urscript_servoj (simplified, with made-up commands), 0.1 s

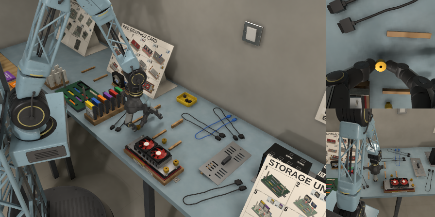R joints -9 21 -2 138 2 21 -22, 481 57 34, 0 0 -100, 89 45 1, 16, tips 0 -21 176, 30 114 166, 0 19 178, -30 114 165. Torso joints 435. Base. Camera 275 -1038 983, 23 76 -61, 96 -28 0
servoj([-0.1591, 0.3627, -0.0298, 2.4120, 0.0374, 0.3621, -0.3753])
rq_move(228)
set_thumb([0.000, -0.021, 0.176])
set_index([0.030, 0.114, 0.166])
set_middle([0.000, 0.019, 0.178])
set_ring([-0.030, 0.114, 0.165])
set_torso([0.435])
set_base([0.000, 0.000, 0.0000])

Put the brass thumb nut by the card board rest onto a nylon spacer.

servoj([-0.1087, 0.3029, -0.0063, 2.4254, 0.0131, 0.4083, -0.4738])
rq_move(253)
set_thumb([0.000, -0.014, 0.173])
set_index([0.030, 0.106, 0.171])
set_middle([0.000, 0.007, 0.174])
set_ring([-0.030, 0.106, 0.170])
set_base([0.000, 0.000, -0.0001])
